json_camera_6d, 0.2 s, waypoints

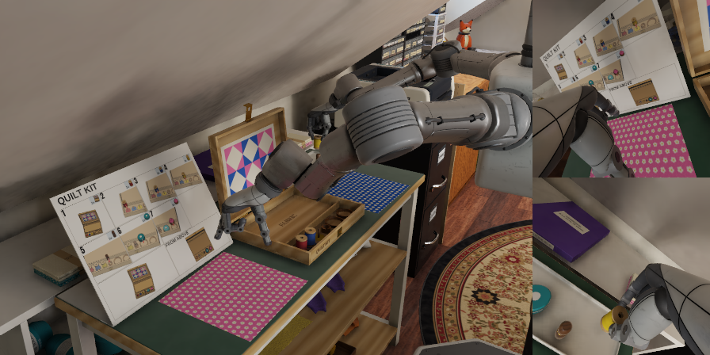R 194 -152 1968, -1 92 40, -83 -23 51, 12, tips 15 30 134, 17 70 135, 7 47 75, -11 44 66. L -56 139 1230, 0 92 40, 99 6 -14, 73, tips 9 10 133, 17 -111 135, 7 -47 81, -11 -43 72. Base. Camera 738, 0 -92 -40
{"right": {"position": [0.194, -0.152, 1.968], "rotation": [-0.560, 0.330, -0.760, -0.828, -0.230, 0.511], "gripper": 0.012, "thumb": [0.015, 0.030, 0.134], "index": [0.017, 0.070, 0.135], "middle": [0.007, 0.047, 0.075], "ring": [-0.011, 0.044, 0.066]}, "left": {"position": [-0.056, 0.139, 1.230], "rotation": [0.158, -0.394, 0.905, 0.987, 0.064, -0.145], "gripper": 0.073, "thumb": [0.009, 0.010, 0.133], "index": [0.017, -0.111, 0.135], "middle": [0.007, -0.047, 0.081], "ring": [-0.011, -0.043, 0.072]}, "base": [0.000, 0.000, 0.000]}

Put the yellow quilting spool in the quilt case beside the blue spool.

{"right": {"position": [0.207, -0.111, 1.832], "rotation": [-0.486, 0.349, -0.801, -0.874, -0.196, 0.445], "gripper": 0.000, "thumb": [0.016, 0.044, 0.130], "index": [0.018, 0.057, 0.131], "middle": [0.007, 0.048, 0.069], "ring": [-0.011, 0.045, 0.061]}, "left": {"position": [-0.056, 0.141, 1.230], "rotation": [0.158, -0.394, 0.905, 0.987, 0.064, -0.145], "gripper": 0.074, "thumb": [0.009, 0.010, 0.133], "index": [0.017, -0.113, 0.135], "middle": [0.006, -0.047, 0.081], "ring": [-0.011, -0.043, 0.072]}, "base": [0.000, 0.000, 0.000]}
